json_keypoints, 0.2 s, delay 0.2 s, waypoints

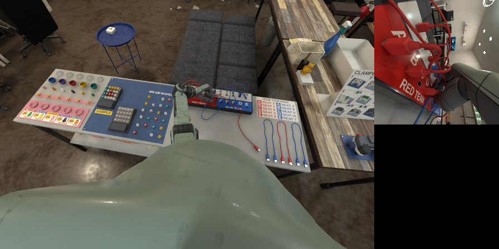R 733 -2 58, -9 -74 -66, 96 -24 13, 0, tips 11 49 146, 21 72 151, 8 54 76, -13 51 68. Base. Camera 90 15 877, 46 10 -88, 23 -97 0
{"arm": {"points": [744.4, 86.9, 137.7, 723.5, 0.4, 56.6, 742.7, -4.5, 59.3], "thumb": [10.9, 49.2, 146.3], "index": [21.1, 71.6, 150.7], "middle": [8.2, 53.9, 75.9], "ring": [-13.3, 51.4, 67.6]}, "base": [0.0, 0.0, 0.000]}

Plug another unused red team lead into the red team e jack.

{"arm": {"points": [739.7, 84.1, 120.0, 718.5, -1.8, 38.3, 737.9, -6.9, 41.1], "thumb": [26.2, 91.4, 122.2], "index": [32.2, 22.7, 121.6], "middle": [8.1, 54.0, 75.6], "ring": [-13.3, 51.4, 67.0]}, "base": [0.1, 0.0, 0.000]}
